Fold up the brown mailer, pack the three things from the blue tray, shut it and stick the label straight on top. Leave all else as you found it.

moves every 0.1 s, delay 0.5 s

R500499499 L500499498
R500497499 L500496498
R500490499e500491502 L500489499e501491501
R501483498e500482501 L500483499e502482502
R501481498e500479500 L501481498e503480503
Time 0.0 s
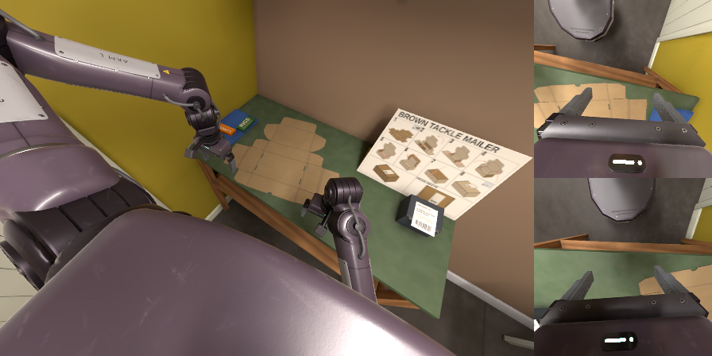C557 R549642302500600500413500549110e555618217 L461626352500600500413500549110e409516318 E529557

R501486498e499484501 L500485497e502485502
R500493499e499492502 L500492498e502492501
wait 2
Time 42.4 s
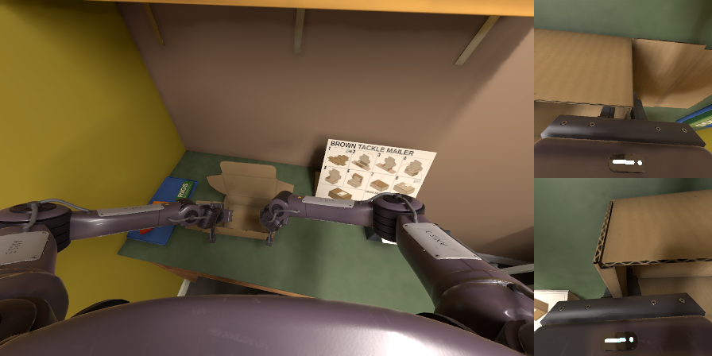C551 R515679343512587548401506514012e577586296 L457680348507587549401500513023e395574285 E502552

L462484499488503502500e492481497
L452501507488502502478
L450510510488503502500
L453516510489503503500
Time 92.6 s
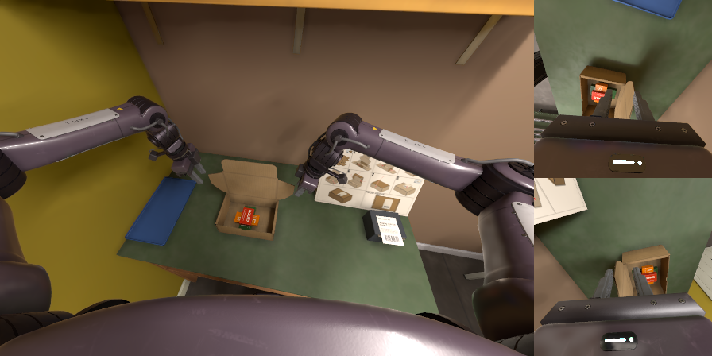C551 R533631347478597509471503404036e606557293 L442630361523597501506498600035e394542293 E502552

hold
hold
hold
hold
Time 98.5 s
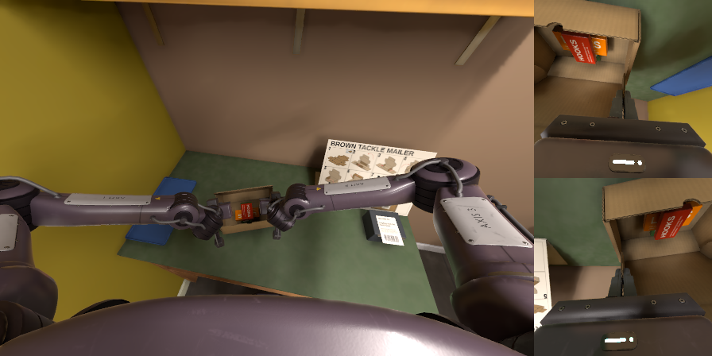C551 R509648348492570571400498491002e589564302 L458648340489573568402503481002e391559288 E502552

R502500499500498498500
R502499498500498499500
R501497496500498499500
R502492493
R504482483
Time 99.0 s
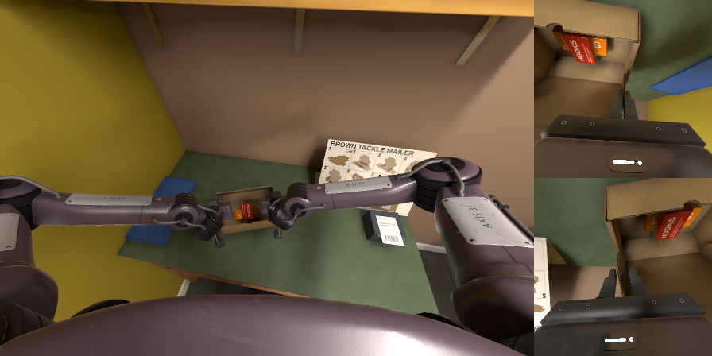C551 R510648348492571570401499489023e589564301 L458648340489572568402503482002e392560288 E502552

R504474474500498500504e513501493
R502476479503492498500e511486498
R499483488505487497500e508469504
R497488492506484497500
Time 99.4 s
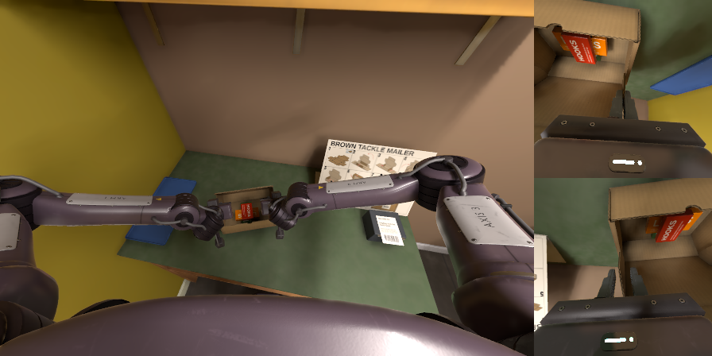C551 R510647347491571570401501486026e590563301 L458648340489572568402502482002e392559288 E502552

R497488492506483497500
R498488492506483497500
R498488492506484498500e500464499
R498487492506484498500e504475496
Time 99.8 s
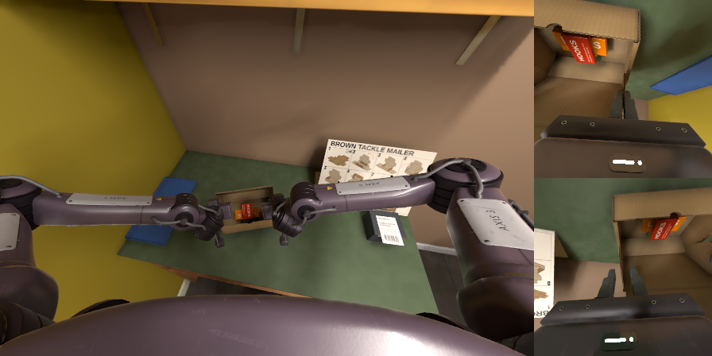C551 R511638339488570570402503480026e595561300 L458648340489572568402502482002e391559288 E502552

R497487492506483497500e508482494
R497488492506483497500e510488493
R498487493506484498500e513494490
R497487493507483498500e516497489
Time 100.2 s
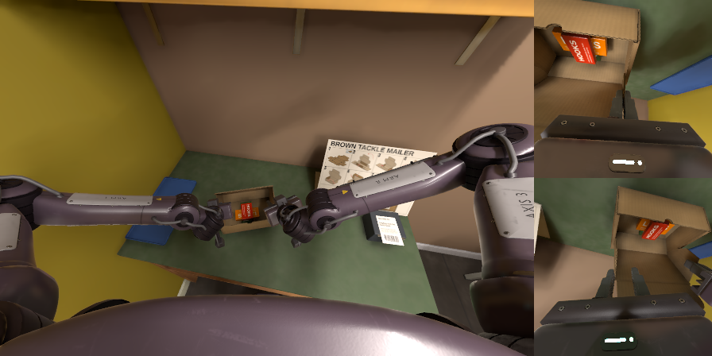C551 R510633336473565571410511457030e596543301 L458648340489572568402502482002e392559289 E502552

R497488493507483498500e516497489
R496488494506483497500e516497488
R496489495506484497500e515499488
R495489497506484497500e513499489
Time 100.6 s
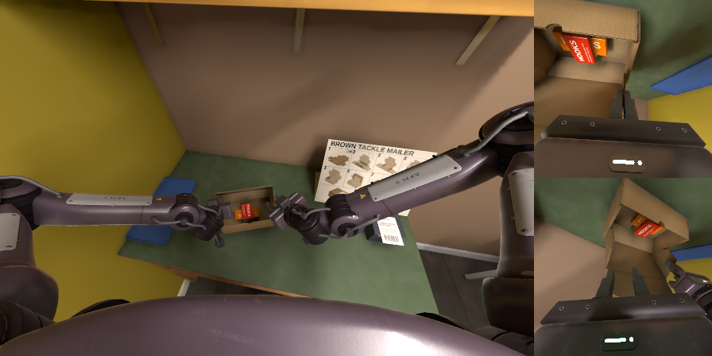C551 R509628332458560568425519437030e599534299 L458648340489572568402502482002e392559288 E502552

R495490499506483497500e512500489
R494491502506483498500e510501491
R492491503506483498500e507502494
R492492505506484497500e504502497
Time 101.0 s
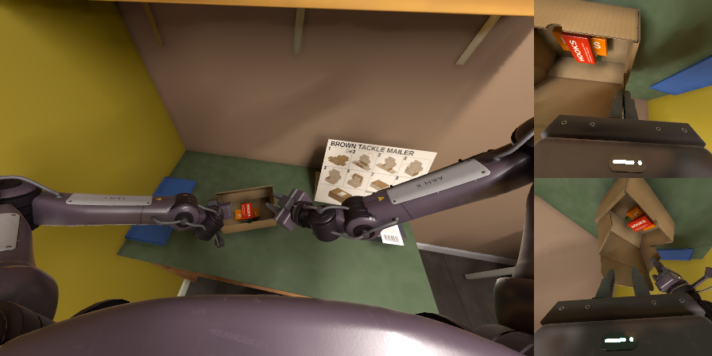C551 R507622330444556561444528422030e606532293 L457648340489572568402502482002e391559288 E502552

R492493506506484497500e502502499
R491493507506484497500e500503501
R491492507506484497500e497504503
R491492507506484497500e497503504
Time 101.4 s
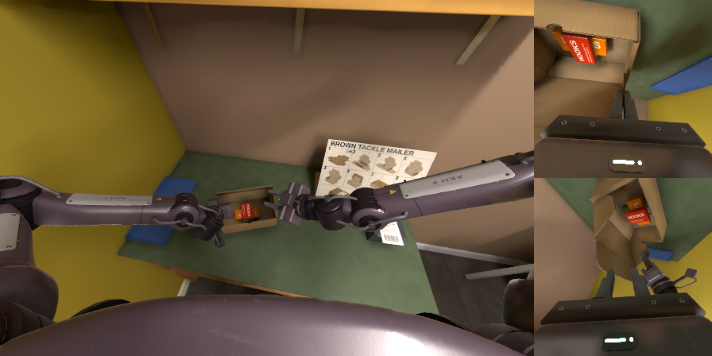C551 R505618330431553550467538414030e611532289 L457648340489572568402502482002e391560288 E502552

R492493506505485498500e494503506
R495495504503490499500e497503504
Re500505501
hold
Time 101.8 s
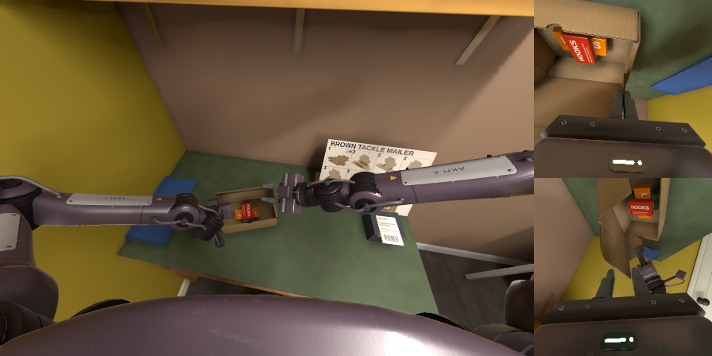C551 R501615333423552536491547412030e612534288 L457648340489572568402502482002e391560288 E502552

hold
hold
hold
hold
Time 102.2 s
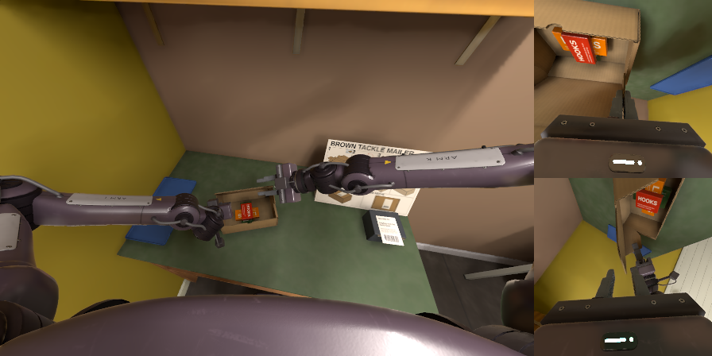C551 R497612336418553523511553416030e611535289 L458648340489572568402502482002e392559288 E502552

hold
hold
R500500498
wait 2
R500499499
hold
R492506502501499500500e494511507
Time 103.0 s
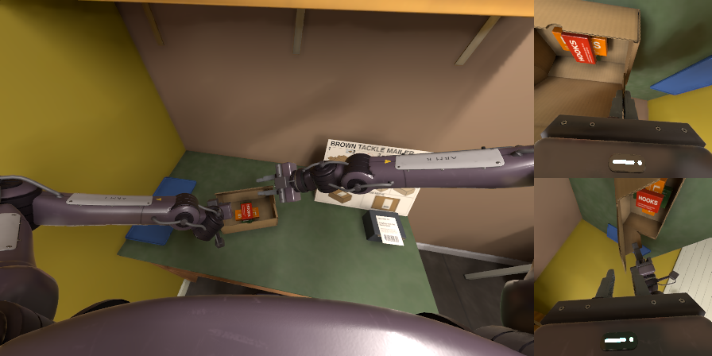C551 R497612336418553523511553416030e611536289 L458648340489572568402502482002e391559288 E502552

R479518506502498500500e483524517
R474523507501498500500
R479518506
R488509503
R496503499
hold
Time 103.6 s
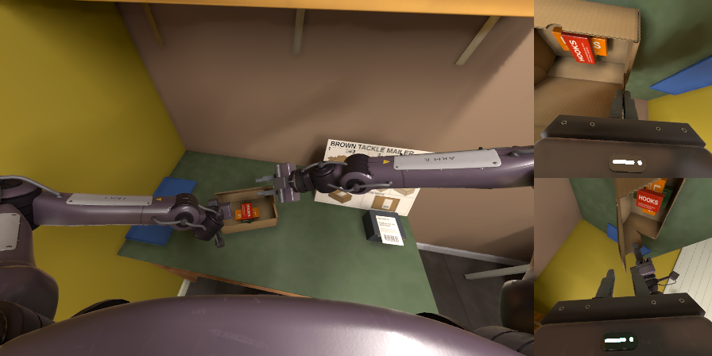C551 R496613336418553523511554417030e610537290 L457648340489572568402502482002e391559288 E502552

hold
R500499499500500500470
hold
hold
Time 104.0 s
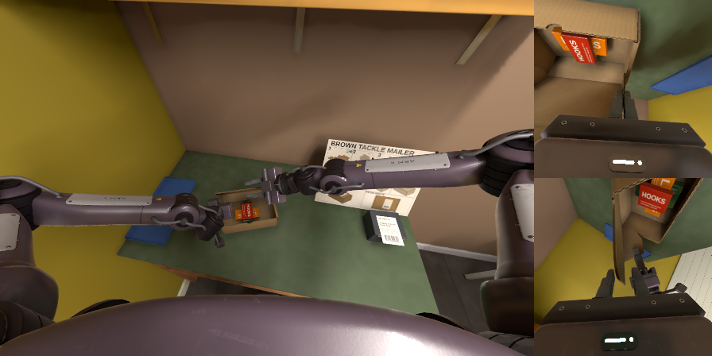C551 R487621339418553522513555417030e603544296 L458648340489572568402502482002e392560288 E502552

hold
R501499499
hold
hold
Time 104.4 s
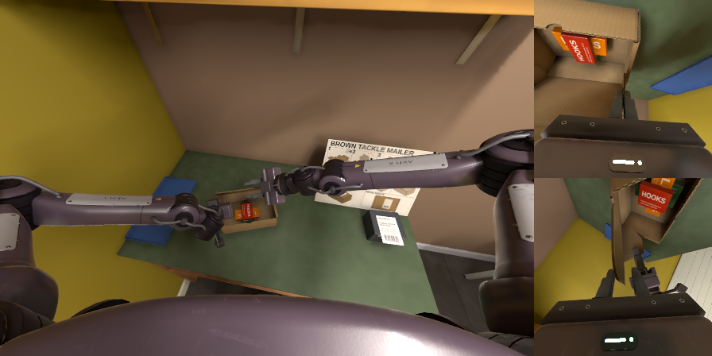C551 R486621339418553522513555417030e603545297 L458648340489572568402502482002e391559288 E502552

hold
L500499498500500500524
L500499497500499500500
L500500497
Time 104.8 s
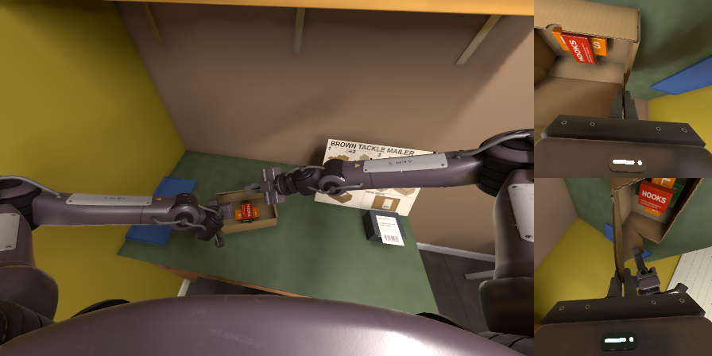C551 R486621339418553522513555417003e603544297 L458648340489572568402502482002e391559288 E502552

L499500497500500501500
L500499498500502502500
R501499499 L500499499
L500497498500502501500
R501499500499500500500 L500495495500502501500
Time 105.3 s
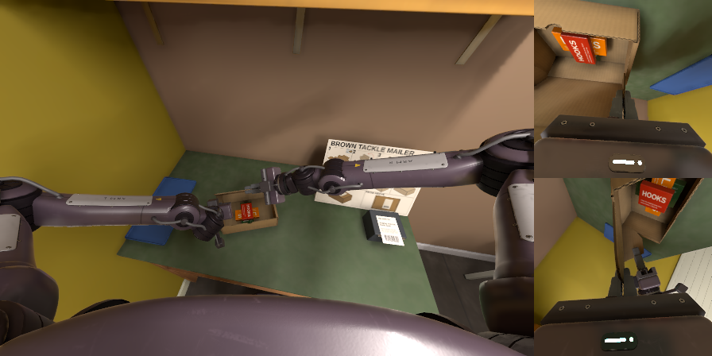C551 R486621339418553521513555417002e603544296 L458648339488572568402502481006e391560288 E502552

R501498500 L502489488
L504480480
R501498499500500500500 L502477476
L490487482
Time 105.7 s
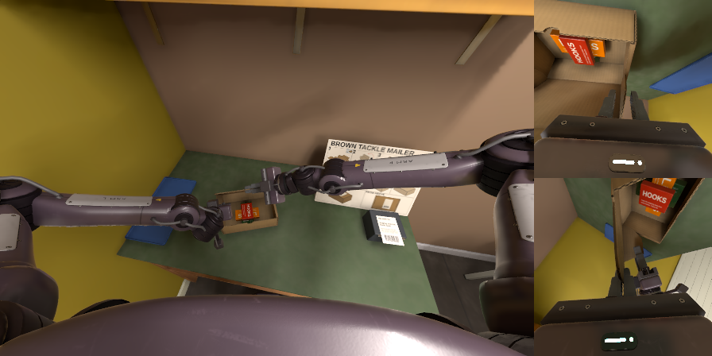C551 R487621339418553522513555417002e603544296 L457648339488572568401500483026e391560288 E502552

L479498488
R500500499 L475502491e486461489
L471504492e486468481
L465504493499501500500
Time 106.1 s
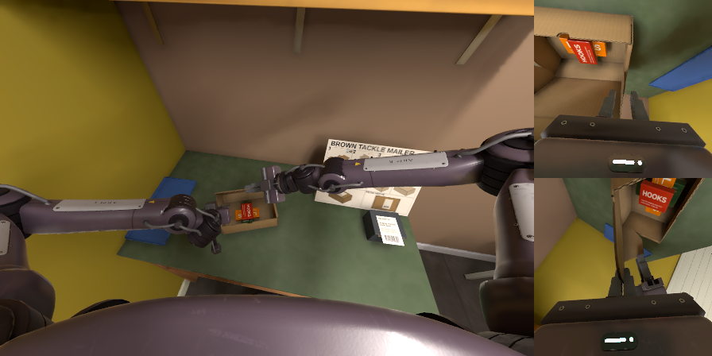C551 R487621339418553521513554417002e603544296 L458641333489572568401499485026e389561284 E502552

L468504496498503501500e482495458
L480504504495508504500e487507466
L489504511492513506500e497502487
L496502517491514507500e502499506
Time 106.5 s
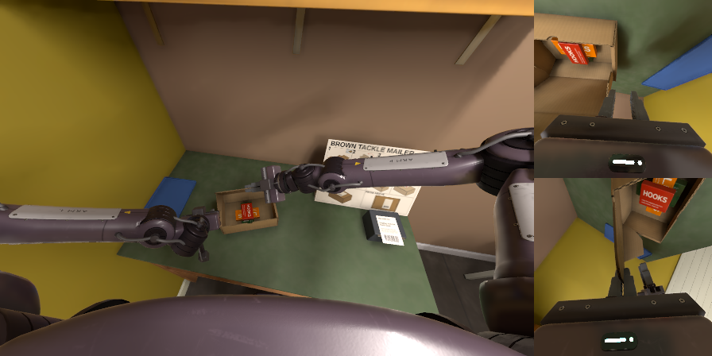C551 R487620340418553521513554417002e602544297 L449640328489572568401499484026e383552278 E502552

L499502520491514507474e505499515
L499502521491514507500e507501517
L499501521491514507500
L499502520490514506500
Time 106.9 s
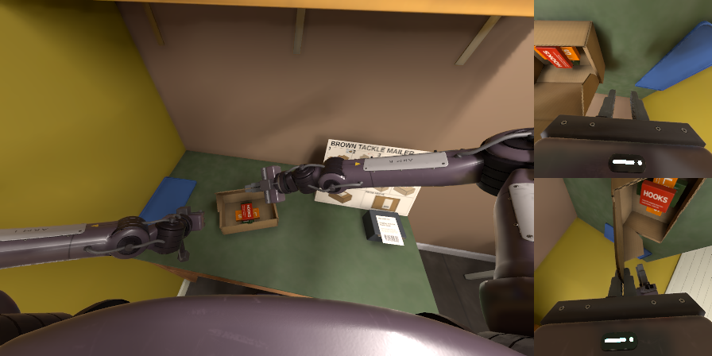C551 R487620340418553521513554417002e603544297 L438642329492576565400495494026e376548264 E502552

L499501520491513506500
L500501520491514507500
L500501521491514507500
L500500521491514507500
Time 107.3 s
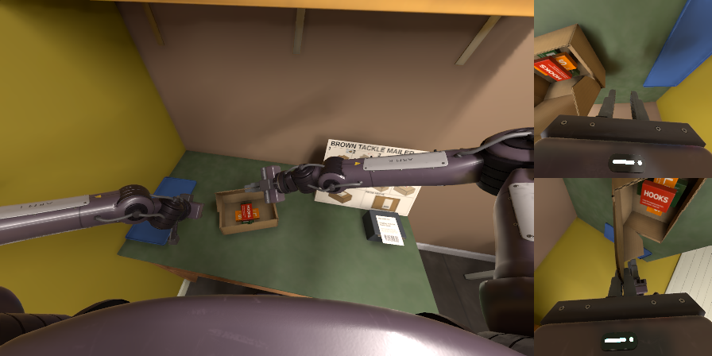C551 R486620340418553521513554417002e603544297 L437644338497583555403485517026e377548267 E502552

L500501520491514506500
L500501520491514506500
L503502519491514506500
L511503518492514505500
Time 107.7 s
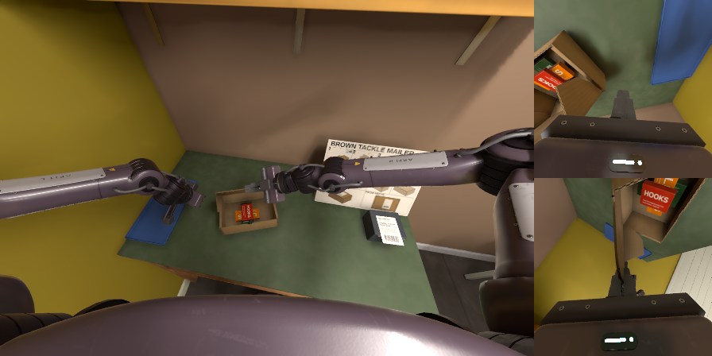C551 R486620340418553521513554417002e603544297 L436645348499590543411480540000e382546277 E502552

L521505516492514504500e534499533
L535507512491515502500e539500533
L545509510491515501500e545506533
L548511508491515501500e550509529
